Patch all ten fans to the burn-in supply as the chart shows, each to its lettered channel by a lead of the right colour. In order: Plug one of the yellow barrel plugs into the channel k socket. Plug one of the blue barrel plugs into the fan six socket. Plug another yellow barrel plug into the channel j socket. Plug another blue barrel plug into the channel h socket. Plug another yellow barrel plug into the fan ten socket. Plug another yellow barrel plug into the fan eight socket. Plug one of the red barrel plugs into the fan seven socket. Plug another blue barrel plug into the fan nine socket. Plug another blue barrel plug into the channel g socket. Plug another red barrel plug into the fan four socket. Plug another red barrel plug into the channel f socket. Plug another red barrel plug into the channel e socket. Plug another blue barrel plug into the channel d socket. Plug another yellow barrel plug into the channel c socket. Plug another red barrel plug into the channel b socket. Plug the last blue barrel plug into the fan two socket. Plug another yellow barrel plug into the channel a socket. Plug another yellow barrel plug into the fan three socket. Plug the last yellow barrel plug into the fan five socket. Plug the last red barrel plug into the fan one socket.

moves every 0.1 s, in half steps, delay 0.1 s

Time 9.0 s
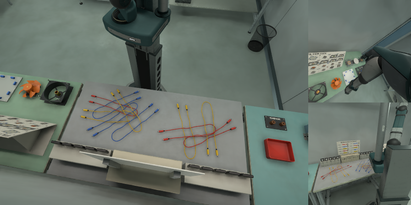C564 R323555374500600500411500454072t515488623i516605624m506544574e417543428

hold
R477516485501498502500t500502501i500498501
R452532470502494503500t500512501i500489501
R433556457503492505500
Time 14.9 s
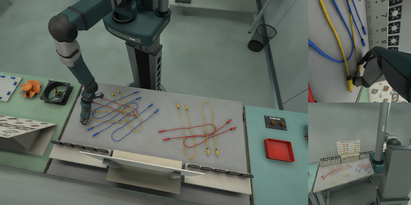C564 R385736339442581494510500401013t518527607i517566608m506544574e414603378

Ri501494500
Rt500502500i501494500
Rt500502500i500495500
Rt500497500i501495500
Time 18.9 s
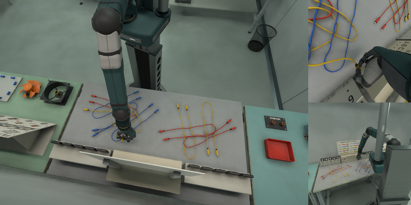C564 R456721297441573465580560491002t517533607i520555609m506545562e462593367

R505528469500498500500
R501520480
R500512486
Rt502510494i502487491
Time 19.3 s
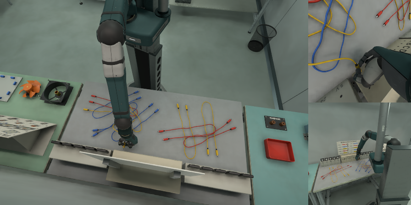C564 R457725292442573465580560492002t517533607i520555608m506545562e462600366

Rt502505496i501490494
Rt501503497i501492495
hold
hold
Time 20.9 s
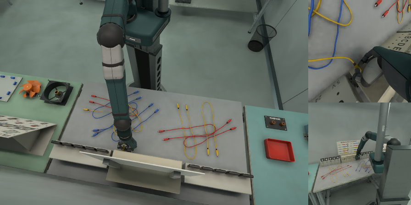C564 R456725286441571460580557483002t520533607i521555608m506545562e462603365

Rt498509494i501488492
R500500493t498511493i499487491
Rt499512492i503485490
hold
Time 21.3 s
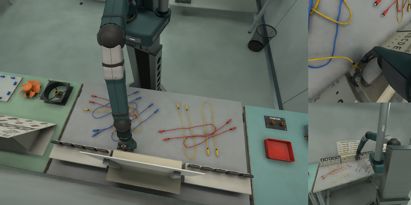C564 R456725286441571460580557483002t520533607i519554608m506545562e462603365

Ri503486490
Ri503486491
hold
hold
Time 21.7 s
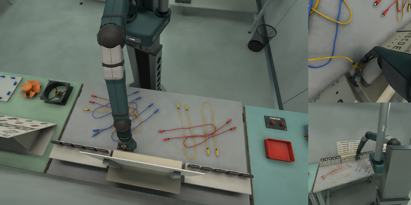C564 R456725286441571460580557483002t520533607i519554608m506545562e462603365

hold
R501498504
R502498516
R503500522
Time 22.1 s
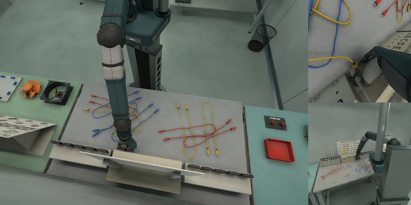C564 R456725286441570460580557483002t520533607i519555608m506545562e462603365

R504498519t497508494i502489493
R501500512t496504496i501492495
R501500504
Rt498503496
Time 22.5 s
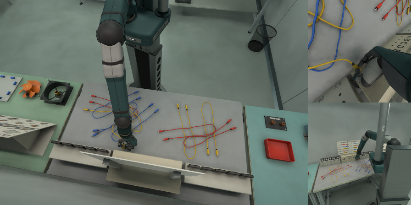C564 R456725290441571460580557483002t518533607i519555608m506545562e462600366

hold
hold
hold
R501498512
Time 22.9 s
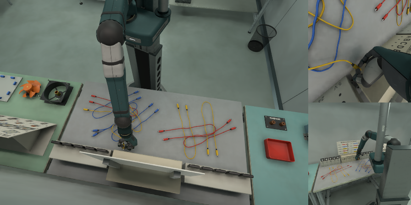C564 R456725290441571460580557483003t518533607i519555608m506545562e462600366

R503496525
R508494531495506496500
R509496530489514491500
R512502524480528482500
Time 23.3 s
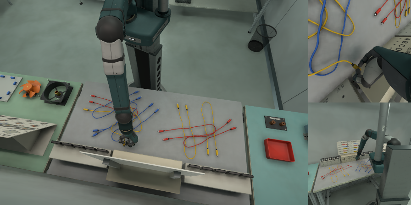C564 R458724296442571460581554476003t518533607i519555608m506545562e463595367

R513506515473538475500t499505496i502490494
R514510512470544468500t499507496i502489493
R514512512466544463500t499508495i503488492
R514512512469538463500t500509494i502487491
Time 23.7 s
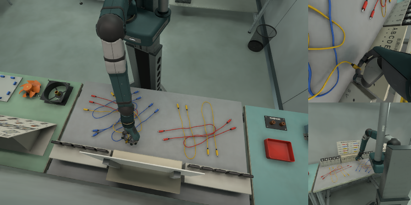C564 R461726299446575462577526442002t517533607i521554608m506545562e463596367

R512510511475530468500t500511493i500486490
R507514507481520477500t502512492i503485490
R505520507488514484500t501510493i502487491
R502518503493508490500t501509493i502488492
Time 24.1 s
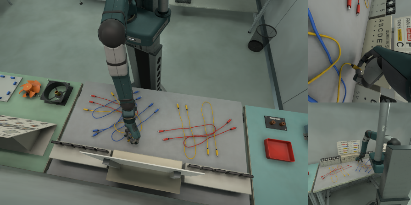C564 R463729300453579460569504428002t516533608i519554608m506545562e464599366

R501516502t501504496i501492495
R500510500i501493495
hold
hold
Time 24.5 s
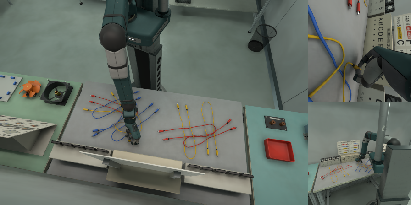C564 R463732301455579459567500426002t517533608i519555608m506545562e464603365

hold
hold
R500500500t501505497i501495499
Rt502506498i501495499
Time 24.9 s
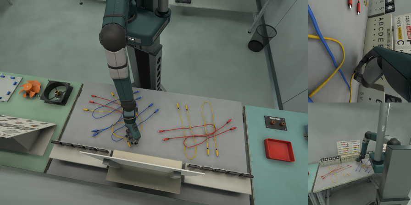C564 R463732301455579459567500426000t517536604i520549604m506545562e464603365

Rt500504502i499502503m500498512
Ri499503503
Rt500504502
Rt501505500
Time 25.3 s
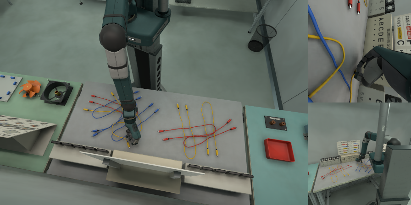C564 R463732301455579459567500426000t517539607i519551608m506543573e464603365

Rt501502498i501498498m500501500
R500498500t501502498m500500497
R500496500m500500498
Rt500500499i499501500
Rt500493501i499508501m500500501
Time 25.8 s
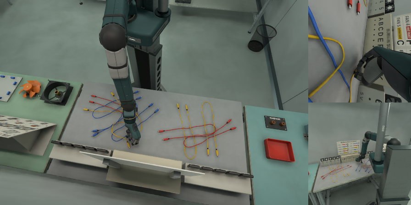C564 R463731301455579459567500426000t518540606i520551607m506543572e464602365

Rt500489500i499514501m500500502
Rt500488500i498514500m500500502
Rt500492500
Rm500500501
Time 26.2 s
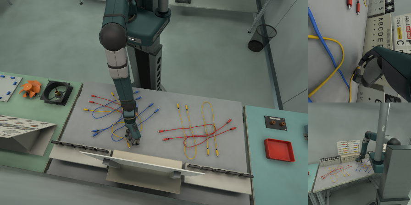C564 R463731301455579459567500426011t517529606i518565608m506543574e464602366

hold
hold
hold
R499492508498500501500
R499484516497498502500
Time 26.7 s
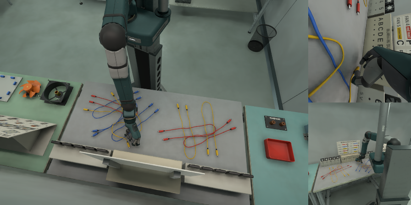C564 R463731301455579459568500426014t518526607i517567607m506543574e464602366

R499482520
R499484520497498502500
R499488516
R499492508
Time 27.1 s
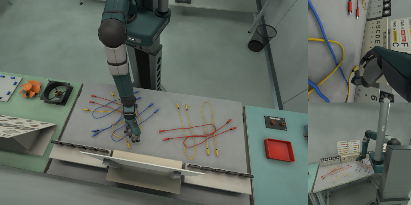C564 R463727305454577456569499427014t518526607i517567607m506543574e464598366

hold
R498500501
hold
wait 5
R497500500501504494500
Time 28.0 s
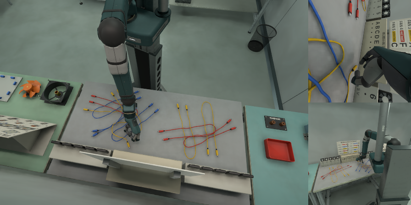C564 R463727306454577456569500427014t518526607i517567607m506543574e464598366

R497498500501510487500
R495498496501520477500
R492498496501528470500
R489496495501536460500
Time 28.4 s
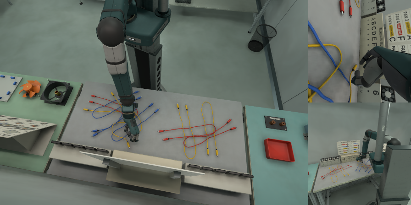C564 R462727305461584463557490418014t518526607i517567607m506543574e462597366

R488496496503542452500
R485498496501548446500
R482498495500554441500
R482500495501556438500
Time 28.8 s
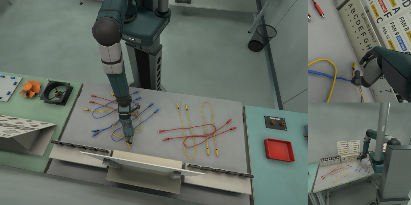C564 R460727305487596474517476404014t518526607i517567607m506543574e458597366

R483502497501554438500
R482502498499554440500
R482502498497554441500
R483504500498550445500
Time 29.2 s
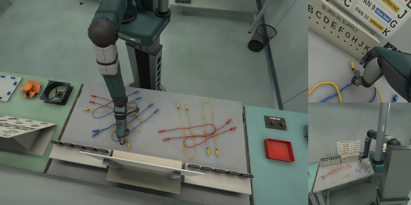C564 R458727304520594472467479408014t518526607i517567607m506543574e455599366

R486504500497544451500
R488504501498536460500
R490504500498528470500
R492502499498520477500
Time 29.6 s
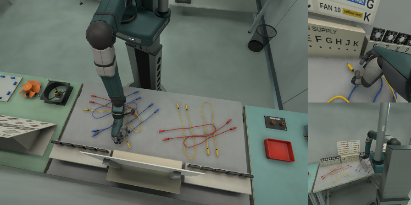C564 R456728304539584462438493422014t518526607i517567607m506543574e452601366

R493502500497516482500
R496500501499510488500
R498500501500506493500i500501500
hold
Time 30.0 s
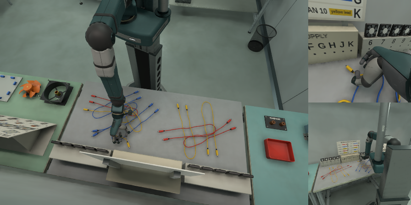C564 R456728303544579458431499427014t518526607i517567607m506543574e452602366

hold
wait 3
R506506491
R513512481499498498500
R520520473499496498500
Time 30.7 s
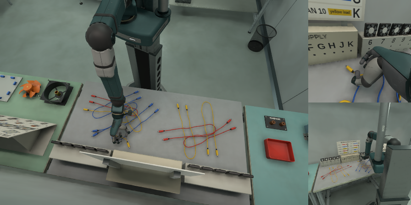C564 R457729302544579458431500427014t518526607i517568607m506543574e453604365

R524524471500496500500
R518526477
R511526488500498500500
R504522495
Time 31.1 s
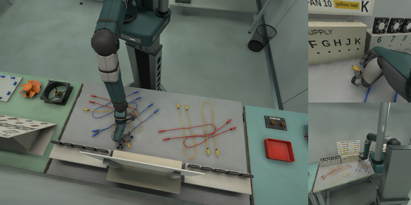C564 R461734297546579459433500425014t518526607i517568607m506543574e455610365

R499514498
R498506501
Rt499499500
Rt499505500i500495501
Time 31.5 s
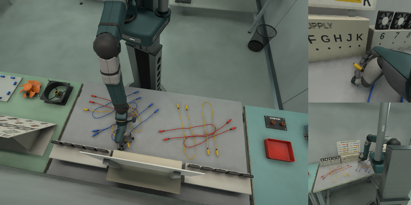C564 R461737297546579459434500425014t518526606i517568607m506543574e455612365

hold
Rt500504500
Rt500502500i501495500
Ri501495500
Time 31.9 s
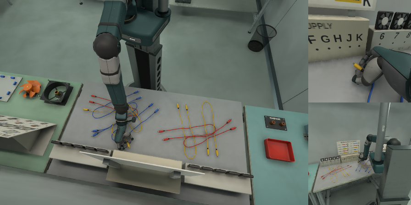C564 R461736296546579459434500425007t518531606i518563608m506543574e455612365

Rt500502500i501495500
Rt500503500i501495500
R500502500i500495500
Rt500499499i500499499
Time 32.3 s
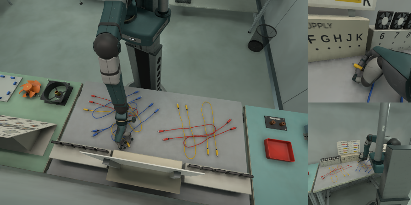C564 R461736297546579459434500425003t518533607i519558609m506543574e455612365

Rt500501499i500498498m500500499
Rt500504498i500497497m500500497
Rt500505498i501496498
Rm500500497
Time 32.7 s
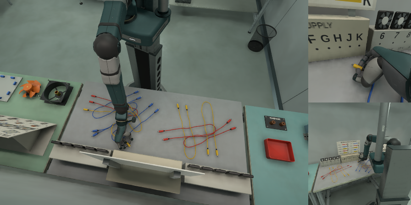C564 R461737297546579459434500425001t518534605i519557607m506543572e455612365

Rt500503499m500500497
Rt500501500i500497499m500500497
Rm500500497
Ri500497499m500500497
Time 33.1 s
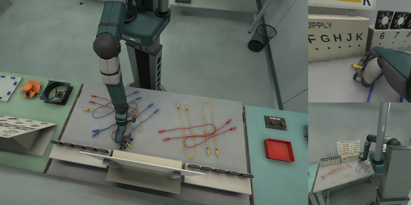C564 R461737297546579459434500425001t518534606i519557607m506543568e455612365

Rt500502500i500496499m500501498
Rt500504498i501494497
R500500500t501508496i502491495m500501499
R500488500t501510495i502489494m500500498
R500472500500502497500t501509496i502490495m500500497
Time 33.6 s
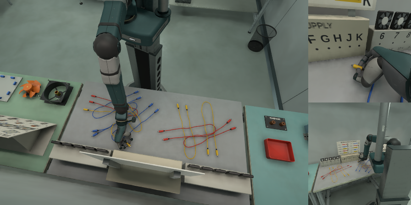C564 R461736297546579459434500425001t518535605i519556608m506545566e455611365

R500460503506510488500t501505498i501494497
R497456507512518479500m500501498
R497464510517528468500t501506497i500493496
R498474511521538461500t501505497i501494496
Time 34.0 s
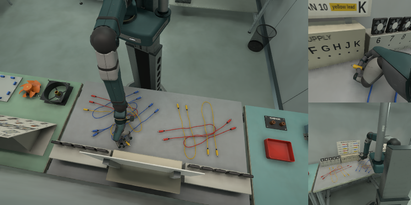C564 R461728297551576459427512433001t518535606i519556608m506545563e455601366

R498478511524542458500
R496478512526546460500t501507497i502492496
R498480514527548462500t501508496i502491494
R498480514526550464500t501510495i502490493
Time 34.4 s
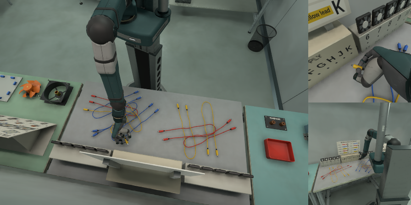C564 R461723300558567453419546464001t518535606i519556608m506545563e455593367

R498480511527548469500t501511494i501488492
R499486508525546473500t502513493i501487491
R497502492518536480500i499486491
R494518475514526488500
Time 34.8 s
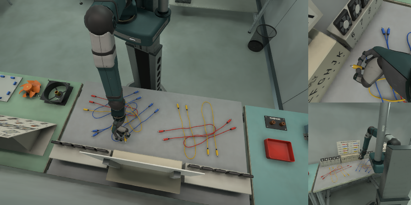C564 R460719302554563444426567503001t517535606i520556608m506545563e456588368

R494526470508514494500
R496524473t502512494i502488492
R496518481500502500500t502511494
R496512488t502507497i501493496
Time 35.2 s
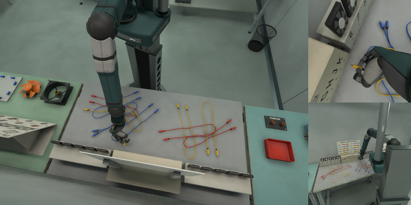C564 R460724296552564443429569513001t517535606i519556608m506545563e456594367

Rt502505498i501494497
hold
Ri501494496
hold
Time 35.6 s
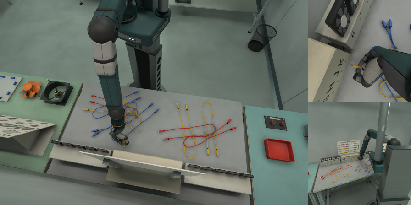C564 R459726294552563443429569513001t518535606i519556608m506545563e456596366

hold
R498500494494504499500
R496500488489508498500
R495500486488510496500
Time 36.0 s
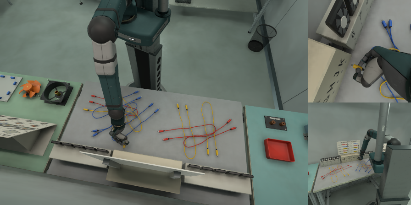C564 R459726293551561440430570512001t518535606i519556608m506545563e456597366

R495500486488510496500
R496500488
R496500488497502500500
R496500488
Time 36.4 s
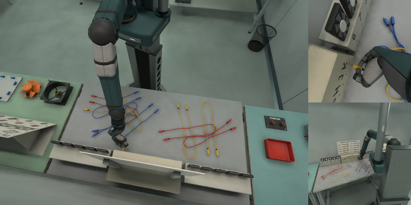C564 R458725291549556433432572511001t518535606i519556608m506545563e456598366

R496500488
R496498488
R496498488t501506497
Rt501508496i502492495
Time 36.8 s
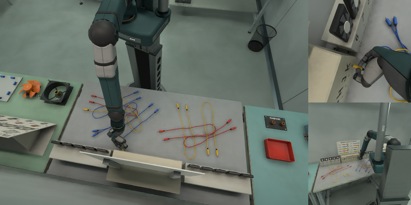C564 R457725288549556433432572511001t518535606i519556608m506545563e455600366

R500498493t501509495i502490494
Rt502511495i502489494
Rt502512494i502488493
Rt502513493i503487492
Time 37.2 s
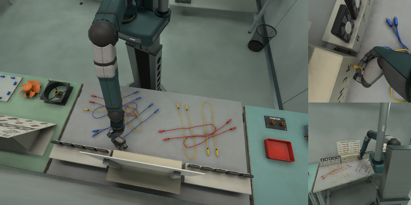C564 R457725288549556433432572511001t518535606i519556608m506545563e455600366

hold
Ri502486491
Rt503513493
hold
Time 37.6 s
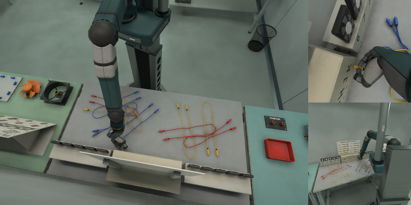C564 R457725288549556433432572511001t517535606i519556608m506545563e455600366

R501498494504500499500
R500496493510500500500
R499496491510498500500
R497496490507498500500
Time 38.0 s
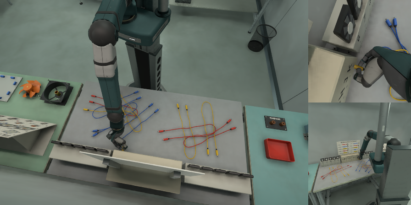C564 R457725288549559436432572514001t517535606i519556608m506545563e455599366

R498496487504500499500
R499496481
R499498481
R499498481
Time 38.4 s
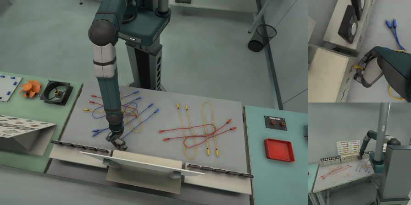C564 R457725286549561438432571517001t517535605i518556608m506545563e455600366

hold
hold
hold
R500496493
R499496498
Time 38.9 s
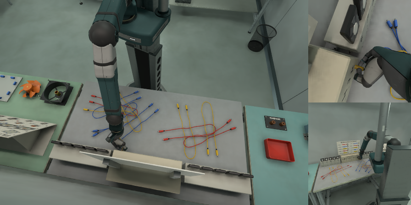C564 R457725286549561438432571517001t516535606i518556608m506545563e455600366

R501496502
R501496504
hold
Rt503510495i502489493
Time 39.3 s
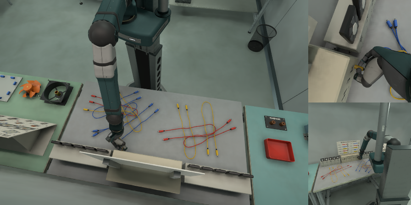C564 R457725286549561438432572516000t517535606i518556608m506545563e455600366

R500498503t501503498i501496498
Rt500499500i500501500
Rt499496501i499503500
Rt499495501i499505500
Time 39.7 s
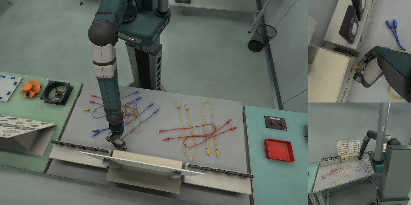C564 R457725287549561438432572516003t517534606i518558609m506545563e455599366

Rt499494501i499507499m500499505
Rt500498500i499505499m500498507
Rt501500500i500502500m500498507
Rm500500506
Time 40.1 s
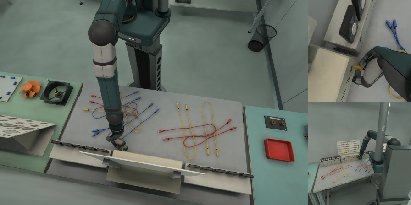C564 R457725287549561438432572516009t517530607i518564608m506543569e455599366

Rm500500505
hold
hold
R495492511
